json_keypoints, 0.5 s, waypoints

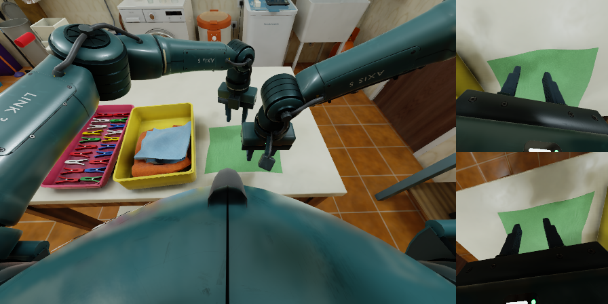R 361 -85 968, 11 2 -99, -2 100 2, 42. L 532 -30 938, -4 0 -100, -31 -95 1, 42. Base. Head 0 55. Camera 102 0 1357, 57 0 -82, 0 -100 0
{"right": {"points": [347.2, -87.7, 1087.4, 361.6, -115.7, 967.6, 360.1, -54.2, 968.8]}, "left": {"points": [536.9, -29.3, 1058.2, 522.7, -59.3, 938.7, 542.0, -0.1, 937.8]}, "base": [0.0, 0.0, 0.000], "head": [-0.002, 0.960]}

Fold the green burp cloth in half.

{"right": {"points": [357.8, -56.1, 1050.5, 369.1, -83.9, 930.3, 367.6, -22.4, 931.7]}, "left": {"points": [553.3, -48.7, 1045.6, 548.8, -80.9, 925.9, 548.5, -18.6, 925.4]}, "base": [0.0, 0.2, 0.000], "head": [-0.003, 0.959]}
